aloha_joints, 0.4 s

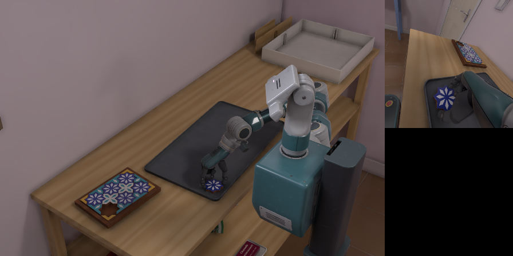R joints 73 69 -91 132 77 -42 14, 372 -84 860, -15 14 -98, 61 79 2, 40, tips 15 8 125, 15 83 125, 6 43 74, -10 40 66, -22 39 60. Torso joints 637. Base. Camera -396 1088 2091, 48 -66 -58, -81 -59 0
[1.279, 1.210, -1.586, 2.310, 1.347, -0.739, 0.246, 0.41, 0.015, 0.008, 0.125, 0.015, 0.083, 0.125, 0.006, 0.043, 0.074, -0.010, 0.040, 0.066, -0.022, 0.039, 0.060, 0.637, 0.000, 0.000, 0.000]

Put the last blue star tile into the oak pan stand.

[1.283, 1.211, -1.583, 2.312, 1.352, -0.743, 0.246, 0.21, 0.016, 0.021, 0.124, 0.016, 0.069, 0.124, 0.006, 0.043, 0.072, -0.010, 0.040, 0.063, -0.021, 0.039, 0.057, 0.637, 0.000, 0.000, 0.000]
